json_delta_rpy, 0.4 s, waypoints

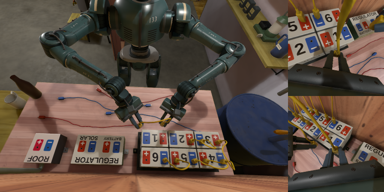R 587 14 260, 45 46 -76, 71 -70 0, 17. L 557 138 202, 45 -35 -82, -56 -82 4, 17. Base. Camera 767 6 836, -49 4 -87, -2 100 6

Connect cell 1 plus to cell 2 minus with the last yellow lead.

{"right": {"position": {"x": 38.9, "y": 52.9, "z": -5.0}, "rotation": {"roll": -0.1, "pitch": 0.1, "yaw": -13.2}, "grip": 0.00}, "left": {"position": {"x": 63.6, "y": 51.3, "z": 10.3}, "rotation": {"roll": -1.0, "pitch": -5.0, "yaw": 12.5}, "grip": 0.00}}
